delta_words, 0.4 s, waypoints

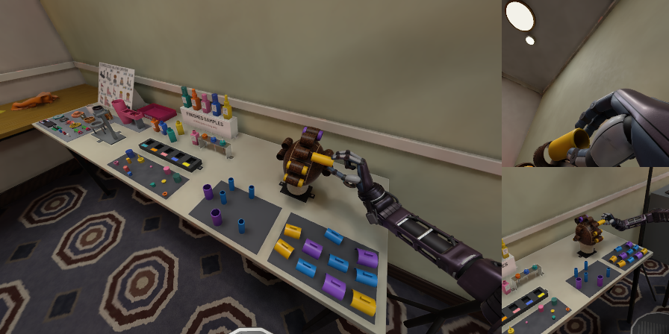R 237 340 395, -86 0 50, 17 -94 29, 20, tips 13 22 104, 20 54 105, 5 55 105, -9 36 47, -18 36 43. Base. Head 0 42. Camera 1338, 0 67 74, 100 0 0

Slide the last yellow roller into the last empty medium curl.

R left 10 down 1 away 6 cw 2 close 15t501515496i499495499m500492497r500500500l500500500 B500500500
